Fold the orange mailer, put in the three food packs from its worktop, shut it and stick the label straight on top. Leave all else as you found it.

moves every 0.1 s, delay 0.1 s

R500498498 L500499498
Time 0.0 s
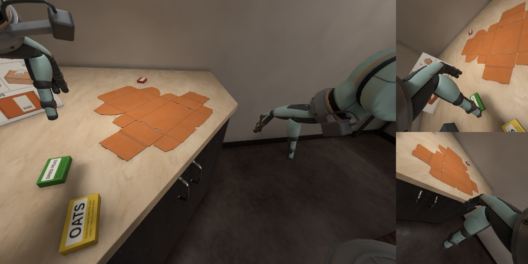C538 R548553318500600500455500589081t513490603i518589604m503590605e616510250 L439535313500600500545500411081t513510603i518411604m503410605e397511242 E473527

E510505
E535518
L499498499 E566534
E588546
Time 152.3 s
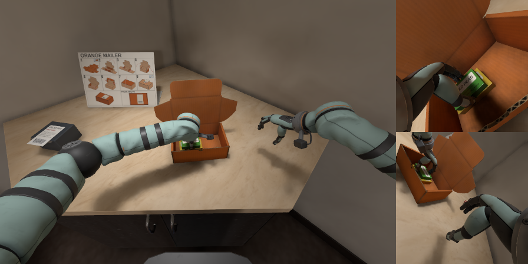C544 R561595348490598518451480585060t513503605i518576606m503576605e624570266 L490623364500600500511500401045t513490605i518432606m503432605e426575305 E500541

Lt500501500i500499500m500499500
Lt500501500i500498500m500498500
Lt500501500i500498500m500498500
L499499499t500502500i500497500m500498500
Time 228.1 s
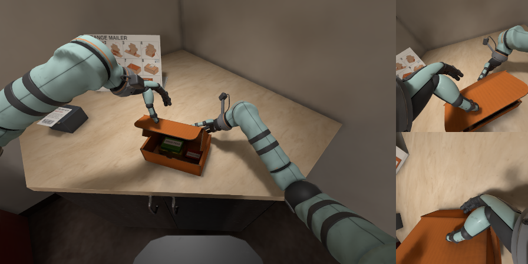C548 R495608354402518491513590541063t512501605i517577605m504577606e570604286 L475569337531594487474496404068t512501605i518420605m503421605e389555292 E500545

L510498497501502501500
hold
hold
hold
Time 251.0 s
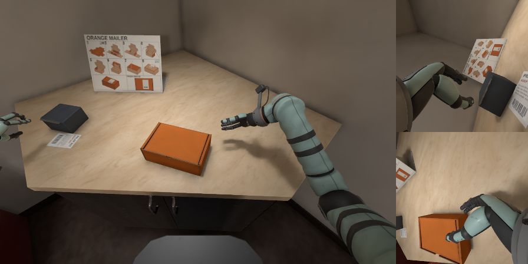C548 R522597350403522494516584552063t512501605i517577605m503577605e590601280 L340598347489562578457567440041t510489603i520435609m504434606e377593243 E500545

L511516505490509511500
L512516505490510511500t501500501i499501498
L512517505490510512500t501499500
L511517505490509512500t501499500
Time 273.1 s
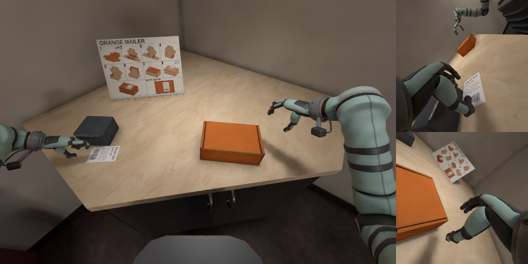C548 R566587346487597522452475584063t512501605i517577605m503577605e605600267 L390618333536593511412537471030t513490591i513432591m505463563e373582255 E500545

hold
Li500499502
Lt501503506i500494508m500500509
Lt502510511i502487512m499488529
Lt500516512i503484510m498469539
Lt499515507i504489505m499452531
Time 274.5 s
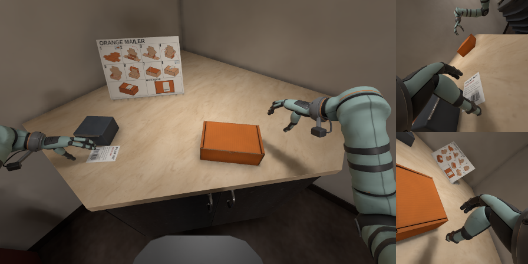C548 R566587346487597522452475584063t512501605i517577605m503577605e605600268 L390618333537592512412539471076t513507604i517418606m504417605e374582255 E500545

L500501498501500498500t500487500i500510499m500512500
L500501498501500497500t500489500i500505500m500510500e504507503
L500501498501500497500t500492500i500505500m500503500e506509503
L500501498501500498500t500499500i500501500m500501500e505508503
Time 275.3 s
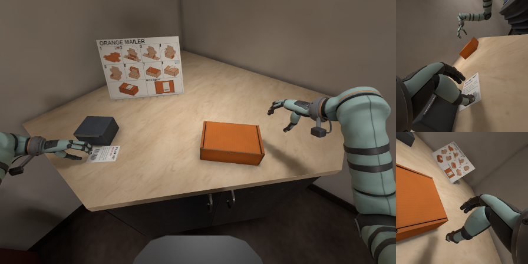C548 R566587346487597522452475584063t512501605i517577605m503577605e605600267 L389620332544589514416546472034t513482604i517437605m504435605e377587256 E500545

hold
hold
Lt500502500
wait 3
L502505499
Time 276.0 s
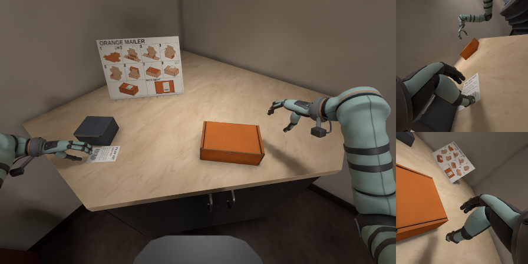C548 R566587346487597522452475584063t512501605i517577605m503577605e605600267 L389621332545588514416547472042t513488605i517433605m504433605e377588256 E500545

L503510500
L503510500
L503507499
L503503499
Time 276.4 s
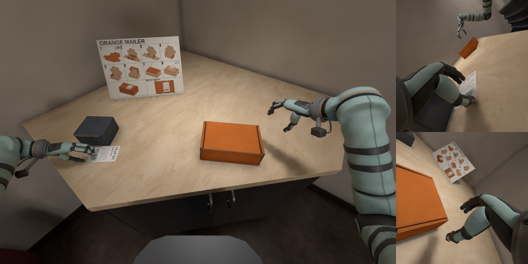C548 R566587346487597522452475584063t512501605i517577605m503577605e605600268 L390624332545588514416547472042t513488604i517433605m504433605e379590257 E500545

L505503499
L506503500
L506502500
L506502500
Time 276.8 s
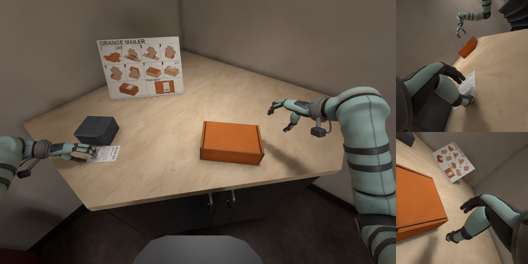C548 R566587346487597522452475584063t512501605i517577605m503577605e604600268 L391625333544589514416546472040t512486604i517433605m504433605e379590257 E500545

L506502499t501503501
hold
Lt502501501
Lt503500500
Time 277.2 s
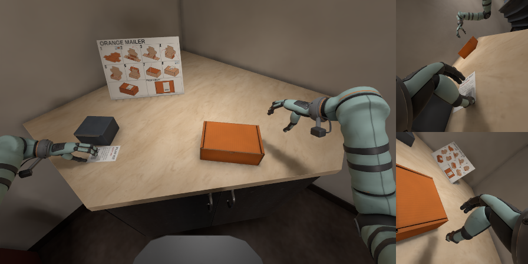C548 R566587346487597522452475584063t512501605i517577605m503577605e605600268 L392624333544589514416546472043t511489604i517433605m504433605e379591256 E500545

hold
L504504500t504500500
hold
L506503499t504499501
L507503499
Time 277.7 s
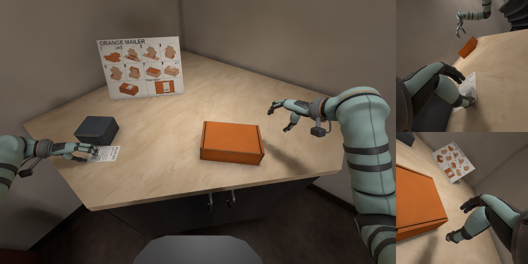C548 R566588346487597522452475584063t512501605i517577605m503577605e604600268 L392624333543589514415546472043t512490604i517433605m504433605e379591257 E500545

L507504499t504497501
Lt505495500
Lt505494500
Lt506493500
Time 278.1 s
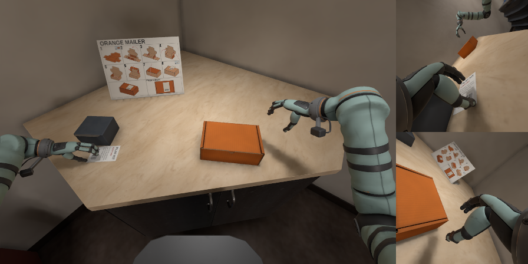C548 R566587346487597522452475584063t512501605i517577605m503577605e605600268 L393624333543589514415545472046t511492604i517433605m504433605e379591256 E500545

Lt506492500
Lt506491500
L503504499t507491500
L502503499t507490500
L501502499t507490500
L501501499
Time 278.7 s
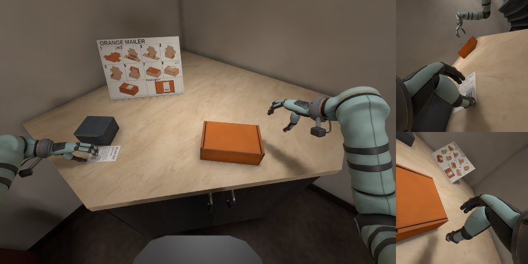C548 R566587346487597522452475584063t512501605i517577605m503577605e605600268 L393624333543589514415545472043t512490604i517433605m504433605e379591256 E500545

L501500498
L500499498t506492500
L498495497
L497490497t505494500
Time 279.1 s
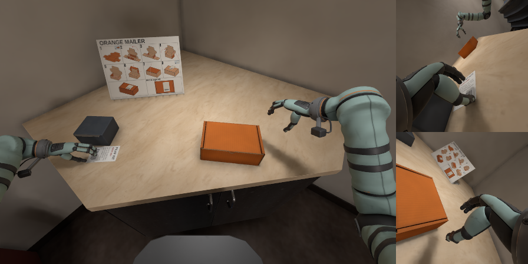C548 R566587346487597522452475584063t512501605i517577605m503577605e605600267 L391624332544589514416546473039t515485605i517433605m504433605e379590256 E500545

L495488497t498502500
L494489497t495506500
L496492498
Lt497504500
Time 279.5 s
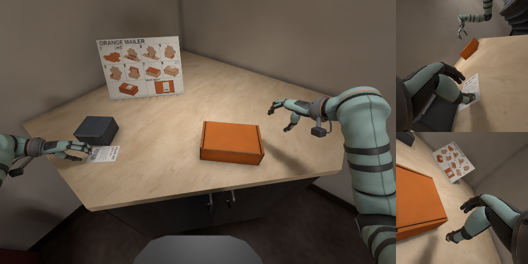C548 R566587346487597522452475584063t512501605i517577605m503577605e605600268 L389620332545588514416547472040t514486605i517433605m504433605e377588256 E500545

hold
hold
L499497499501493499500t500496500i500503500m500503500
L496496498502485498500t500495500i500505500m500505500
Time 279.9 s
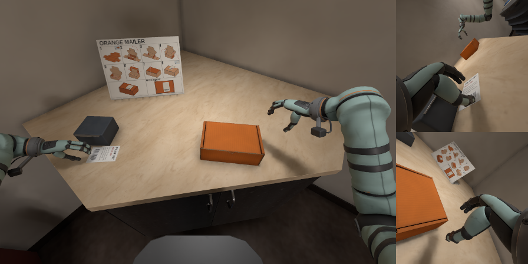C548 R566587346487597522452475584063t512501605i517577605m503577605e605600267 L389620332545588515417547471041t513487605i517434605m504434605e377588255 E500545

L495495497502482497500t500495500m500505500
L495495498502482497500t500495499m500501500
L496496499503482497500t501484496i500510498m500505499
L497497499503482497500t500496499i500503499m500502499
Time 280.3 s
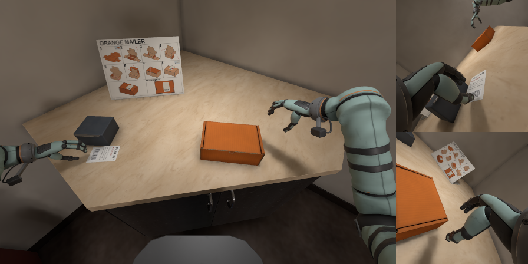C548 R566587346487597522452475584063t512501605i517577605m503577605e605600268 L386618332542586529429551452030t513481604i517439605m504438605e377592245 E500545

L498498500502482497500t500504501i500499500m500501500
L500498502502482497500t499508502
L502499503503482497500m500499501
L503501503504482498500
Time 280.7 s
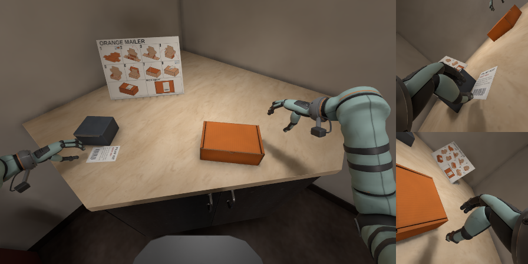C548 R566587346487597522452475584063t512501605i517577605m503577605e605600268 L385618333536583543447556436028t513481604i517440605m504440605e380597234 E500545

L504503504504482499500
L505503506504482499500
L507503507504482499500
L507504507503482499500
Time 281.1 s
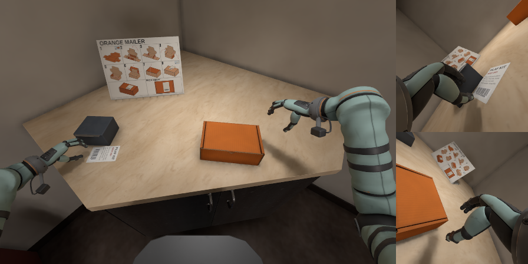C548 R566587346487597522452475584063t512501605i517577605m503577605e605600268 L387620336523580556468561427030t513482605i517440605m504439605e386604227 E500545

L507504507504482499500
L507504507504482499500
L507503507504483499500
L506502507503486499500
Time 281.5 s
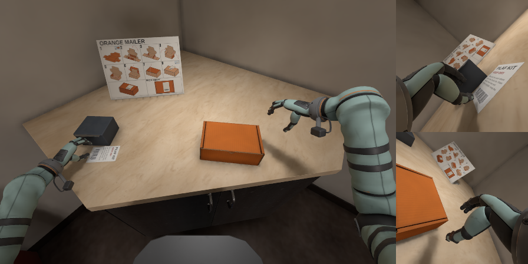C548 R566587346487597522452475584063t512501605i517577605m503577605e604600268 L389622341507575565492566425030t513482605i517440605m504439605e396612224 E500545

L503501506502492500500
L501500505
L500499504500499500500
L500500505
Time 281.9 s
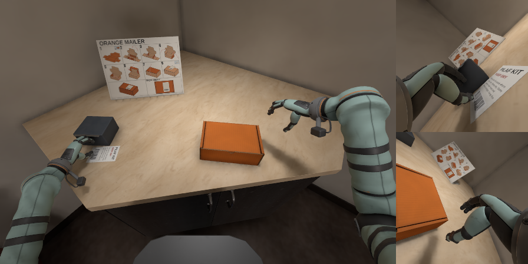C548 R566587346487597522452475584063t512501605i517577605m503577605e604600268 L390622343502574567498567426029t513482605i517440605m504441605e402616226 E500545

L500500507m500497500
L500500507
L500500507m499493501
hold
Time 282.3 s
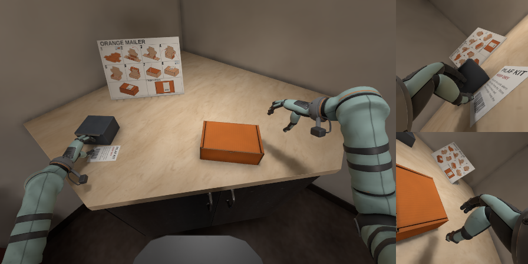C548 R566587346487597522452474584063t512501605i517577605m503577605e604600269 L390622345502573568499568427027t513482605i517440605m504444604e403616229 E500545

Lm499491502
hold
L500499501m500490502
L500497494m500490501
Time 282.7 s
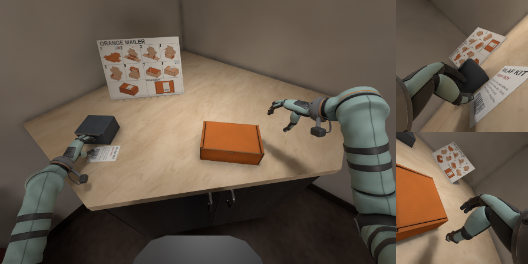C548 R566587346487597522452475584063t512501605i517577605m503577605e604600268 L390622345502573568499568427028t513482605i517440605m503442605e403616229 E500545

L502495485
L513495482497501501500
L525495482495500501500m500503500
L533496484493499500500m500506500
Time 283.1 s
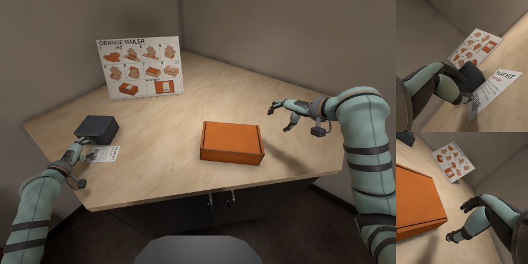C548 R566587346487597522452475584063t512501605i517577605m503577605e605600268 L396621338501576565498565424033t513482605i517440605m503434606e408618222 E500545

L538497487492499500500m500505499e537514500
L539498490493499500500m500503499e535512501
L537498491493499500500e523506499
L523498493e509502498
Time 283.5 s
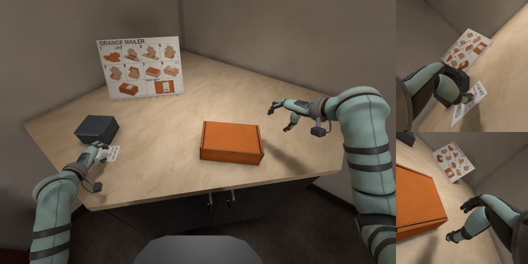C548 R566588346487597522452475584063t512501605i517577605m503577605e604600268 L410621334500582557500557418030t512482605i517440605m503439605e419622222 E500545

L508498496e501500499
hold
hold
hold
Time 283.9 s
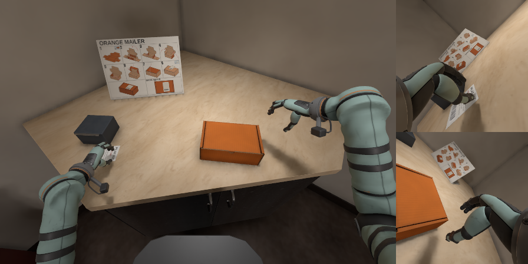C548 R566587346487597522452475584063t512501605i517577605m503577605e604600268 L414621332500584555500555416030t512482605i517440605m503439605e422623222 E500545

hold
hold
L499499499
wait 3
Lt500502500i500496501m500503499
Lt500510501i499487502m501514490
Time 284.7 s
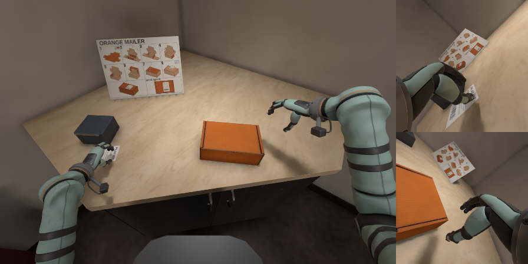C548 R566587346487597522452475584063t512501605i517577605m503577605e604600268 L414621332500584555500555416030t512482605i517439605m503439605e422623222 E500545

Lt500520501i497478501m501522476
Lt501524499i496477498m501518467
Lt500519497m501510472
hold
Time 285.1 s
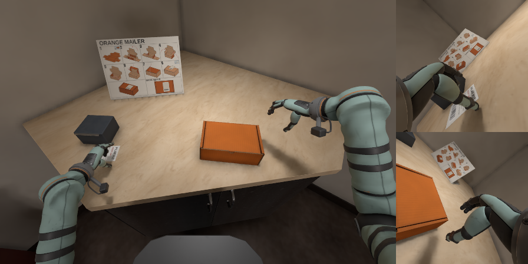C548 R566587346487597522452475584063t512501605i517577605m503577605e604600268 L414621332500584555500555416052t513504605i514415605m504462575e422623222 E500545

Lm501502493
Lm500500495
Lt500494501i499502500
L499498500t500490499i499507501
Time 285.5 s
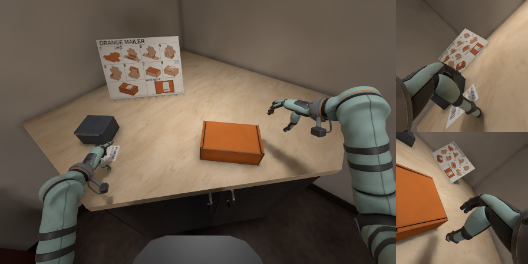C548 R566587346487597522452475584063t512501605i517577605m503577605e604600268 L414621332500584555500555416060t512510603i513412604m505464563e422623222 E500545

L499498501t500487495i499511495e493498502
L499499501t500487488i500514488e493498501
Lt500490488i500512487e497499501
Lt501489492i501510492
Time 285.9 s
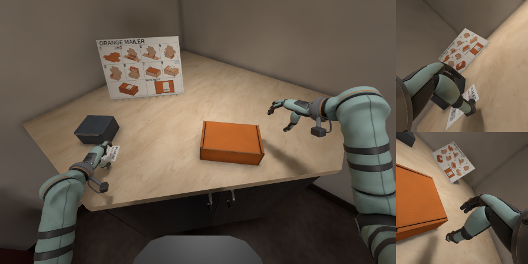C548 R566587346487597522452475584063t512501605i517577605m503577605e604600268 L414621333500584555500555416033t513492594i513430594m505463562e420622222 E500545

Lt501490496i501510497
Lt501491498i501506499
Lt500497499i501507498m500500499
Lt499502500i500502500m501500500
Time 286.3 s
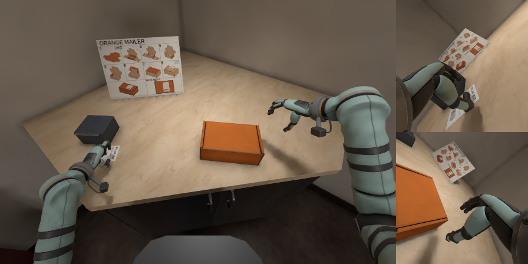C548 R566587346487597522452475584063t512501605i517577605m503577605e604600268 L414621333500584555500555416019t514483590i514438591m505463562e420622222 E500545

Lt500501500i500502500
Lt500498500
hold
Lt501494498i501506498m499500499
Lt501499500i500500501m499500500
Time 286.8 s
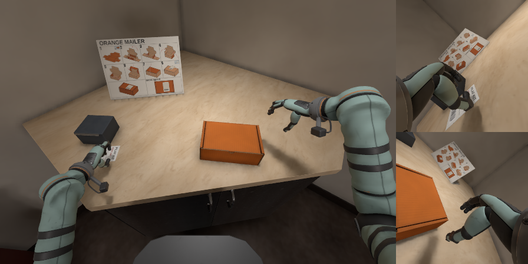C548 R566587346487597522452475584063t512501605i517577605m503577605e604600268 L414621333500584555500555416016t513481590i514441591m506463562e420622222 E500545

Li500499501
Lt500501501
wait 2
L500504500492499500500
L500509500484499500500
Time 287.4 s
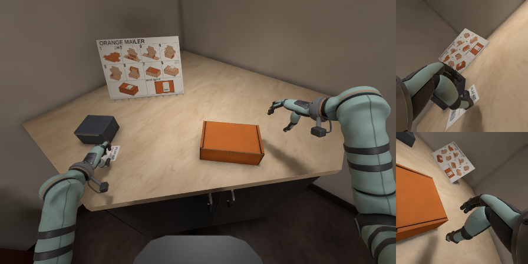C548 R566587346487597522452475584063t512501605i517577605m503577605e604600268 L414621333500584555500555416015t514480591i514442592m505463562e420622222 E500545

L499511500482499500500
L499511500482498500500
L499510500481498500500
L499509500483499500500
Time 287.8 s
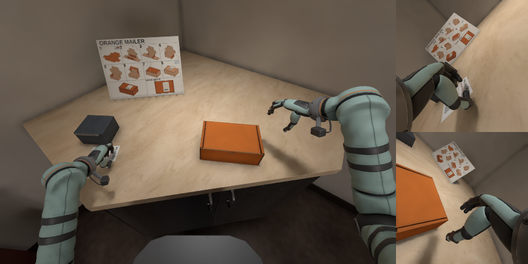C548 R566587346487597522452475584063t512501605i517577605m503577605e604600268 L414626333499595532502532405015t514480591i514442592m505463562e418623231 E500545

L500507500490499500500
L500504500
L500503499499500500500
L500503499
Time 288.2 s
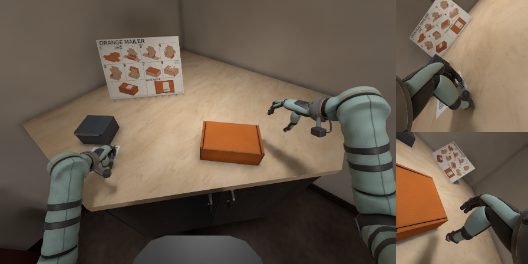C548 R566587346487597522452475584063t512501605i517577605m503577605e604600268 L413630333499599516504516401015t514480591i514442592m505463562e417622237 E500545

L500502501
L499501503
L499501504
L499501504t500501501
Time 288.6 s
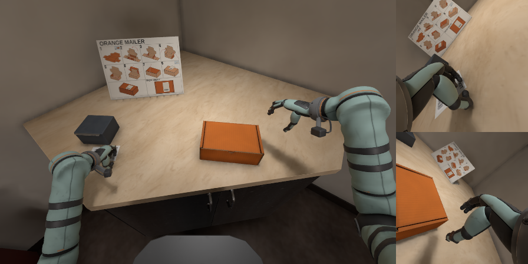C548 R566587346487597522452475584063t512501605i517577605m503577605e604600268 L413631334499599515503515401015t514480590i514442592m505463562e416622238 E500545

L499501503
L499501503
hold
hold
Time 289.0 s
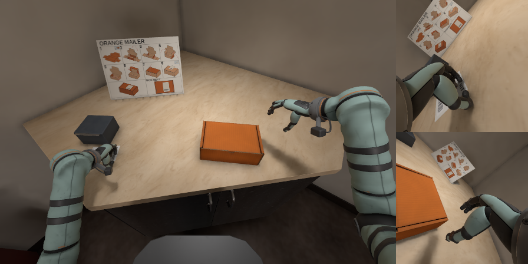C548 R566587346487597522452475584063t512501605i517577605m503577605e604600268 L413631335499599515504515401015t514480590i514442592m505463562e416622240 E500545

Lt501501502
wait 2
L500502502
L500502503
L500502503
L500502504
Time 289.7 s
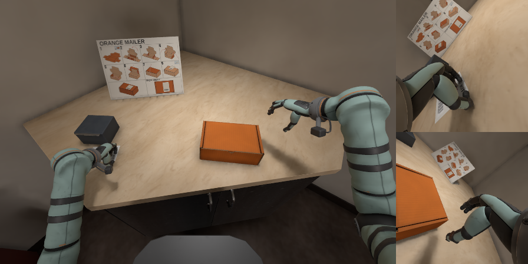C548 R566587346487597522452475584063t512501605i517577605m503577605e604600268 L413631336499599515503515401015t514481591i514442592m505463562e416622241 E500545

L500502504
L500502504
hold
hold
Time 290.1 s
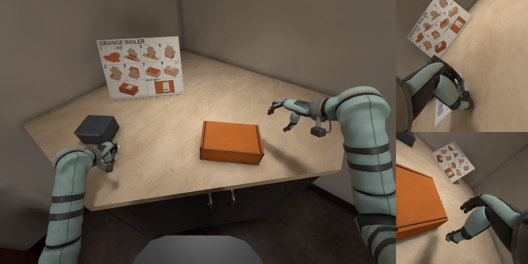C548 R566587346487597522452475584063t512501605i517577605m503577605e604600268 L413630337499599515503515401016t514481591i514442592m505463562e416622242 E500545

hold
L500502502t500500501
L500502503
L499502503
hold
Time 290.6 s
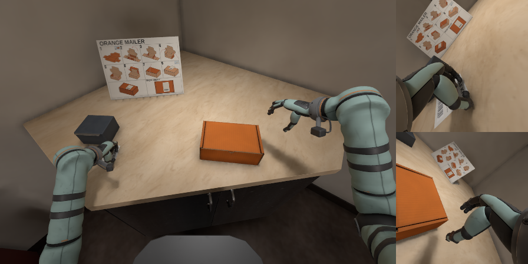C548 R566587346487597522452475584063t512501605i517577605m503577605e604600268 L413630338499599515503515401016t514481591i514442592m505463562e416622243 E500545

Lt501499501
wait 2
L499494500500500499500t500505502i499494500
L499484499498500499500t498512502i498489500
L497474500497501500500t499517506i499484507
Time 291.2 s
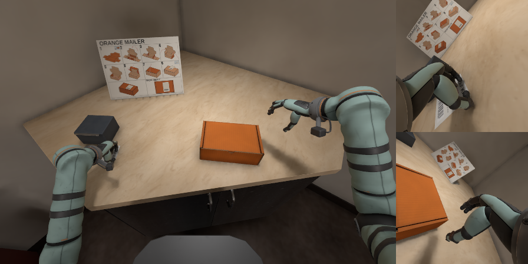C548 R566587346487597522452475584063t512501605i517577605m503577605e604600268 L413630338500599514504514401017t514481591i514440592m505463562e416621243 E500545

L495468501497501500500t499515509i499483512
L493463503497502500500t500515510i500483511
L491461505497503500500t501514506i501488505e489486532
L489461509497503500500i501494500e488483535
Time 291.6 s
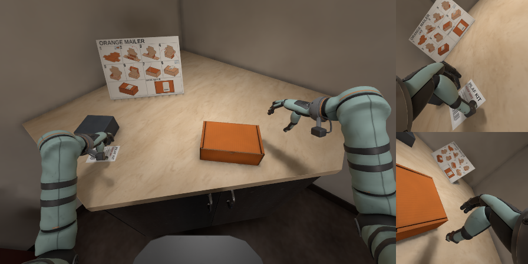C548 R566587346487597522452475584063t512501605i517577605m503577605e604600268 L411614339500600509501509400052t513503603i512414604m505463562e411616256 E500545

L488466513496502500500t499505500e486480535
L486480521496502500500e489481531
L485494528498502500500e494483525
L486502531499502500500e497485522
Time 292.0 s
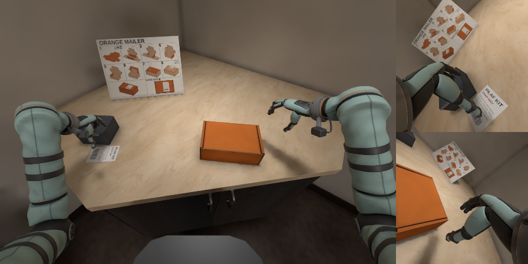C548 R566587346487597522452475584063t512501605i517577605m503577605e604600268 L406604345500600504498504400060t513511603i513411604m505463562e407610267 E500545

L486506532498501501500e499485521
L486508532498501501500
L487507530
L492504518
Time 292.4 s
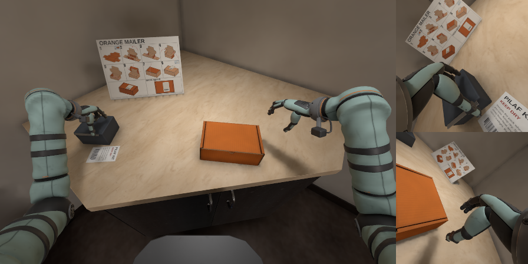C548 R566587346487597522452475584063t512501605i517577605m503577605e604600267 L399606361501600500495500400061t512511603i513411604m505463562e405601279 E500545

hold
L500500499
L501499498500501500500
hold
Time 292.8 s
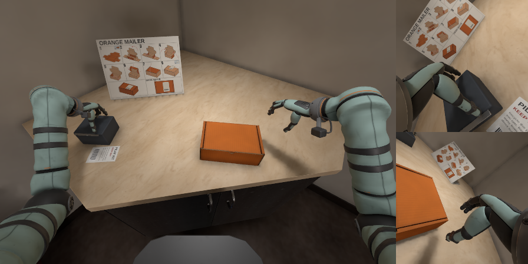C548 R566587345487597522452475584063t512501605i517577605m503577605e605600267 L398607364500600500495500400061t512511603i513411604m505463562e405600279 E500545

hold
hold
L500499499t500502499i500497499m500499503
Lt501509496i502490495m499492518
Lt500515491i503483490m498464533
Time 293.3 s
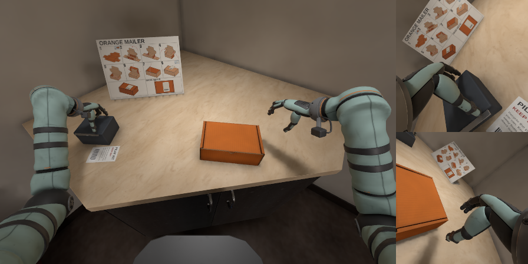C548 R566587346487597522452475584063t512501605i517577605m503577605e604600267 L398607364500600500494500400061t512511603i513410604m505463563e405600279 E500545

Lt498517488i504484488m498438527
Lt500512490i503488490m498439510
Lt501507493m501462496
Lt501503497m501481493
